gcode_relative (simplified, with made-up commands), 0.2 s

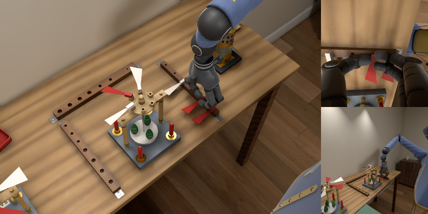R 560 -155 882, -10 0 -100, -98 17 10, 5, tips 0 -18 159, 15 9 160, -15 9 160. Base. Camera 192 506 1972, 35 -42 -84, -76 -64 0

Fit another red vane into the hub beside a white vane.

G91 G1 X0.0 Y0.0 Z0.0 A0.0 B0.0 C0.0 S0.0
M100 (thumb) 0.0 3.8 -1.4
M100 (index) 0.0 -2.4 -1.0
M100 (middle) 0.0 -2.3 -0.9
